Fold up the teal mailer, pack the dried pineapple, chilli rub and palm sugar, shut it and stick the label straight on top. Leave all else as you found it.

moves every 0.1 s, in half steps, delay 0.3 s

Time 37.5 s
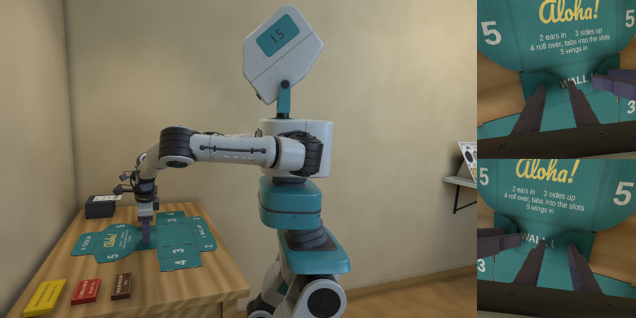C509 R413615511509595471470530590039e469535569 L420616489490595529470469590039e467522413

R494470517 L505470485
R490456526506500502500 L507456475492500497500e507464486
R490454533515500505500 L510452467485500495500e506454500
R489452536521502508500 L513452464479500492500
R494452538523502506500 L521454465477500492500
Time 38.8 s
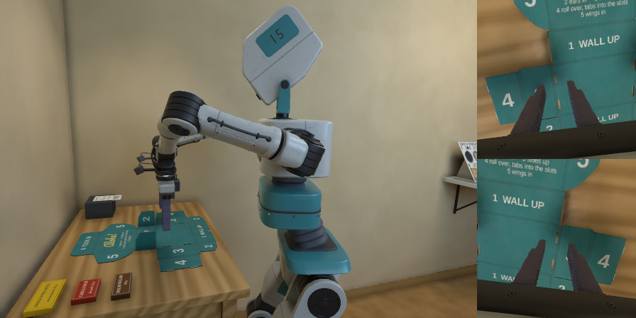C509 R428600534503599490468510594040e481520594 L446600480496599510469489594040e472500409

R577526558 L598528500
R572524554 L591524501
R545516534 L556514499
L520504499
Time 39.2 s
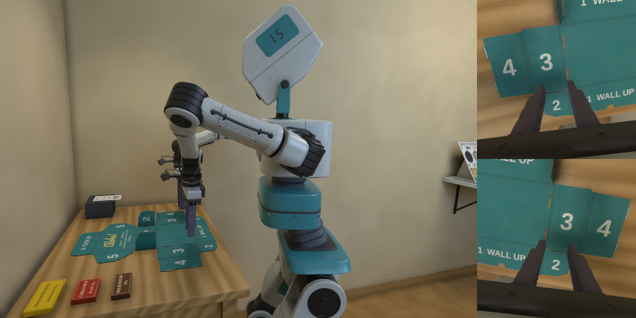C509 R445606547503599490469510594040e495522608 L467606479496599510469489594040e473497411

hold
hold
R502528501 L499530502e492514516
R503556503 L497556501e485530524
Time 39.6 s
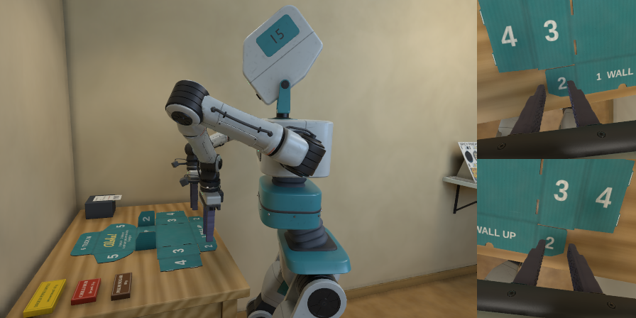C509 R453608553503599490469510594040e501523612 L477608479497599510469489594040e472497412

R501554503 L497554501500502500500e485532522
R498532499 L499534502
R503514491 L498516510
R506504483 L494502517
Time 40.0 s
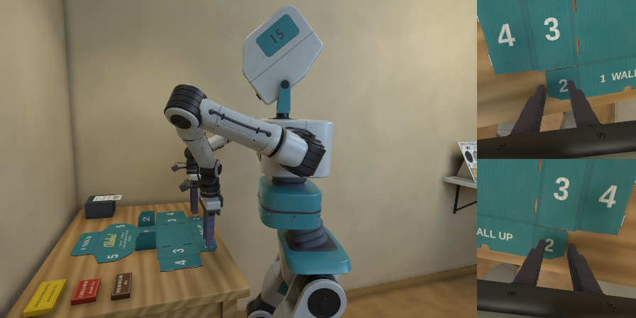C509 R453616553504599490469510594040e499526612 L477616480497599510469490594040e470502416

R505492485498500499500 L493492519504500501500
R504482489494500498500 L495480513506500502500
R505470487490500498500 L495468515509500503500
R505468487488500498500 L495466513511500504500
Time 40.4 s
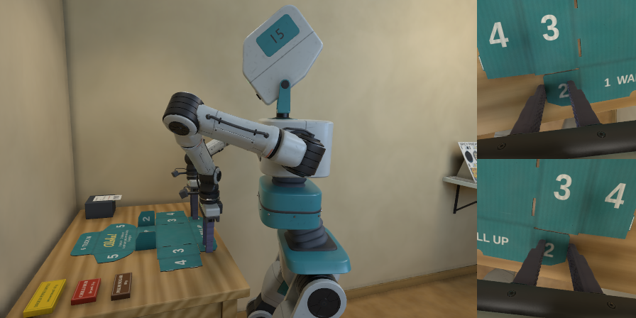C509 R453619552503600491469509595041e498526611 L477619481497600508469491595041e469503418

R500490500 L498486499
R495514515 L503512486
R494528517 L504528484
R497528508502500501500e493502495 L503528492498500499500e493514506
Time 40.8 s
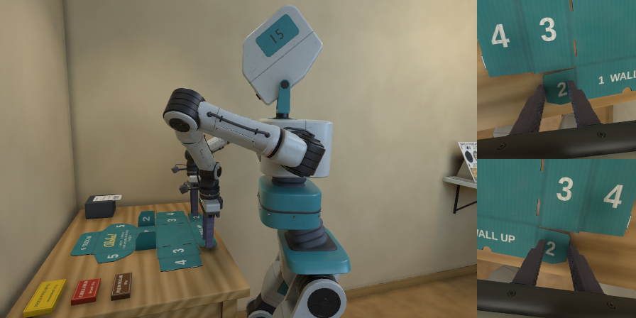C509 R454613551504599487469514594040e501526612 L477613481496599513469487594040e471500414

R501516498 L499516502e496506518
R502502490 L497504509
R504500484 L495498515
R504494482 L494492517502500501500
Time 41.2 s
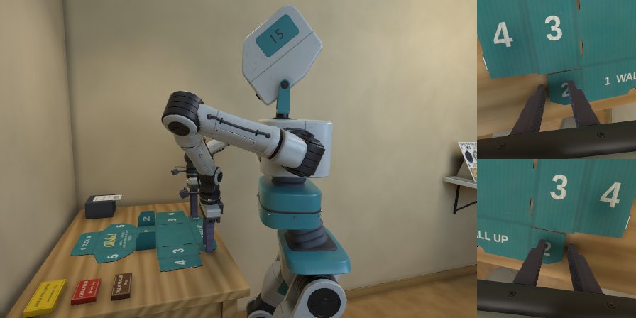C509 R453618553504599487469514594040e500526612 L477618479496599513469486594040e470503415

R505478485494500498500 L495478515506500502500
R506462483491500497500 L494462517509500503500
R508460477487500495500 L492458521513500505500
R510466474485498495500 L491462524517500506500
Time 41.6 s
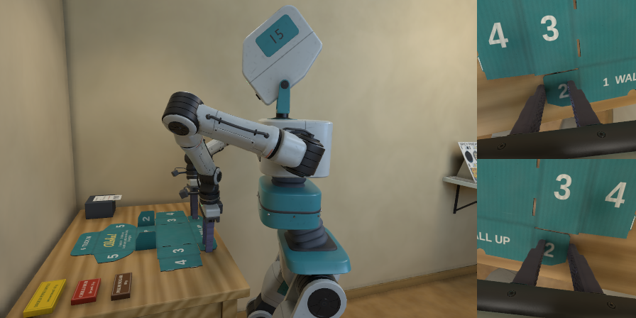C509 R453618552504599488469513594041e500526612 L477618481496599512469487594041e470502415

R511470470485498495500 L489466530517502506500
R512474468485500495500 L488470534516502504500
R510478467488500498500 L488478534512500502500e504492501
R510484465490500498500 L487482536509500503500e500494511
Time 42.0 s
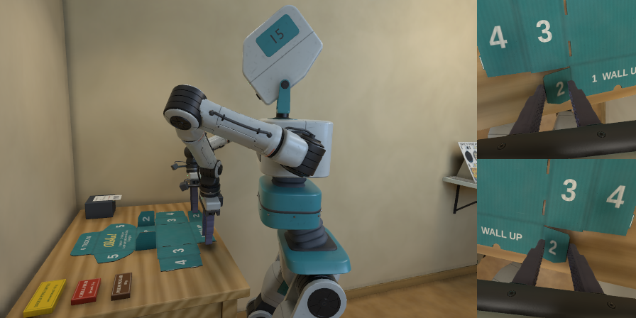C509 R454609548507598480469521593040e501524613 L476610484493598520469479593040e472498411

R513492460492500497500 L487492540508500503500e495504519
R514500456494500498500 L486500544506500502500
R514508456496500499500 L486508544
R514514461 L487514542
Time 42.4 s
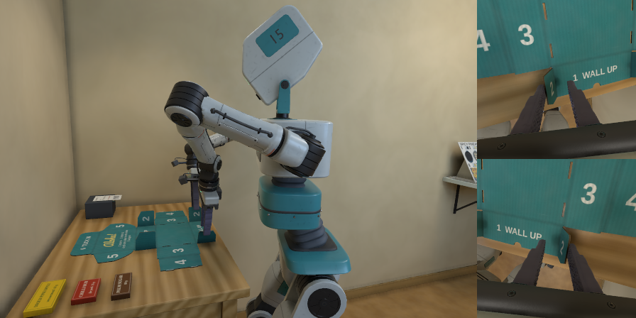C509 R457605540509596472470529591040e501524613 L473605493491596528470471591040e472498412

R513524464 L487524536
R511534470e480506486 L490532528
R506536479e483508489 L492534521
R503532486e486506491 L495534513
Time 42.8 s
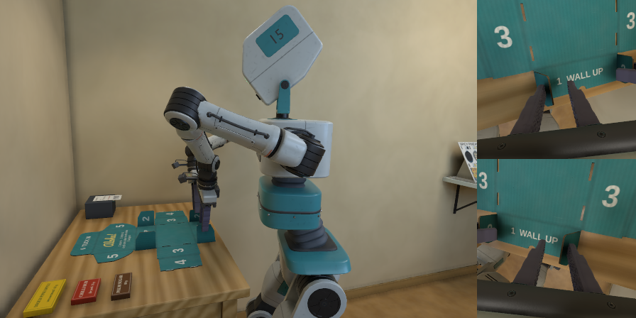C509 R460607532509595471470530590040e497526610 L470607501491595529470470591040e469502420

R503526492e491506495 L497528508
R501518498e497508497 L499518504e497510503
R500510500 L500510500e499502504
L500506500
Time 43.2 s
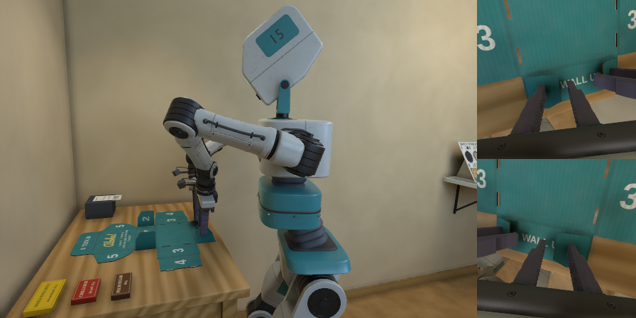C509 R461614528510595471470531590040e493527607 L469615505491595529471470591040e468507425

hold
R499504502 L501502498
R497488508 L503486492
R494470517 L505470485
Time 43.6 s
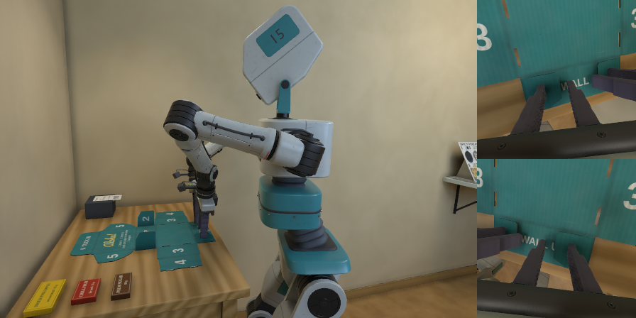C509 R461615528509595471470530590039e493527607 L469616505490595529471470591040e468507425

R490458526506500502500 L507458475494500498500
R490454533515500505500 L510454467485500495500
R489452536521500508500 L511452464479500492500
R489452536525500507500 L513452464475500493500
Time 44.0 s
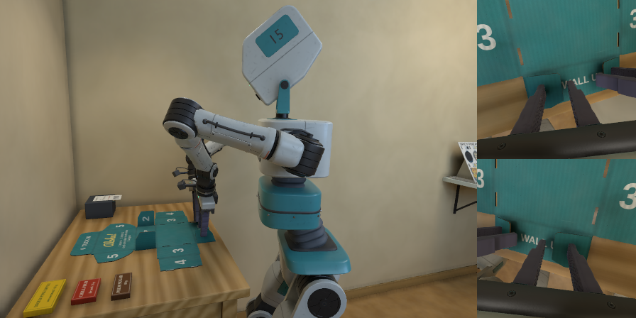C509 R460611530509595471470530591040e496525609 L469612503491595528470470591040e469503422

R489458530527500508500 L511458470473500492500
R492468521525500507500 L508468479476500491500e507480528
R496482511515500505500 L503482491483500494500
R499494502506500502500
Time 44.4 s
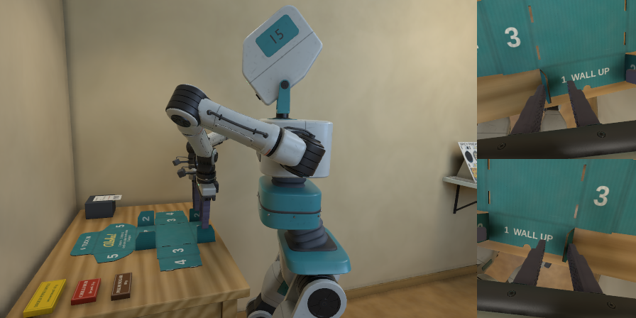C509 R458601538504599487469513594040e495519608 L472601495495599513469486594040e472496422

L500500500
hold
hold
hold
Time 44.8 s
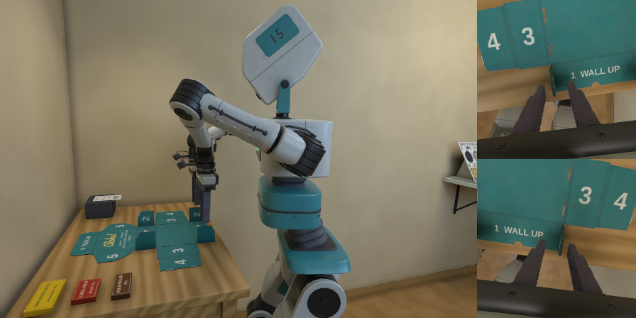C509 R457598540501600497469503595040e493517606 L473598493499600503469497595040e472494425

R467500467500500500540 L534498506498500499461
R434498436502500501540 L564500513496500499500
R423496421502500501540e425492415 L564510513496500499500
R423494421502500501540e434492412 L546524508496498499500
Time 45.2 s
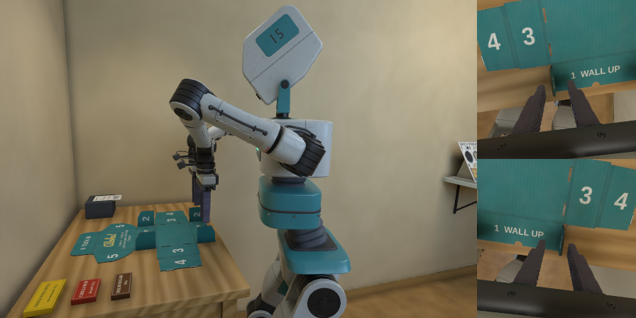C509 R455598537501600497469503595040e490516604 L475598494499600502469498595040e472494426

R422494423502500501538e442496409 L522538504
R423496421 L499544497
R423496421 L492528497e494512504
R424498423501500503500 Le499500502
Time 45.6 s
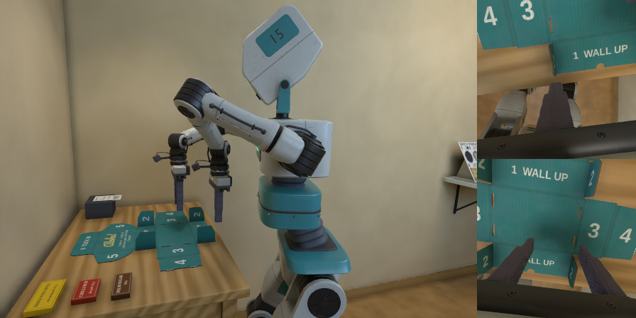C509 R438597520501600499469501595096e475515584 L486602496500600500468500595000e473494434

R424500423 L500500500
R428512429501498503500
R449546452
R475582476
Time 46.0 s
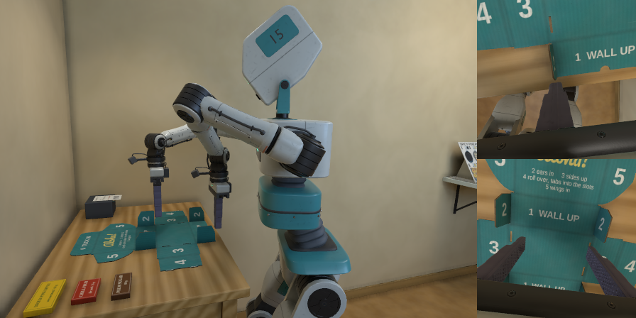C509 R421596503501600500469501595109e467518562 L485606495500600500468500595000e472496435

R489594494
R497586501
R499566502
R500546500 L498500499
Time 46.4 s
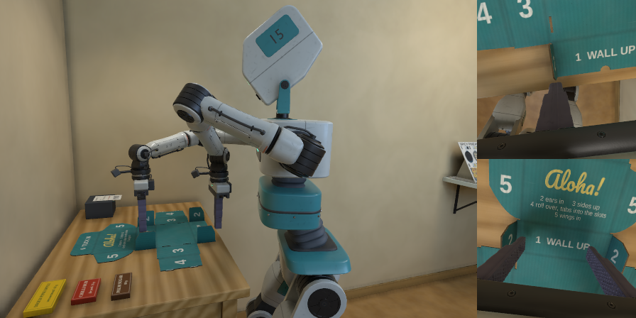C509 R415611496501600500468500595109e465528549 L485606495500600500468500595000e472496435

R499524502 L491502497
R499522502 L479504492
R499522502500500500500 L473498492
L471490492
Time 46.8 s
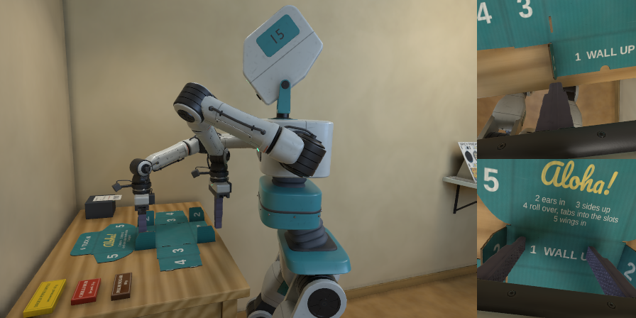C509 R415619496500600500468500595109e465532548 L484606495500600500468500595000e472496434

L464486489
L456486486
L450488484499500502500
L447492481
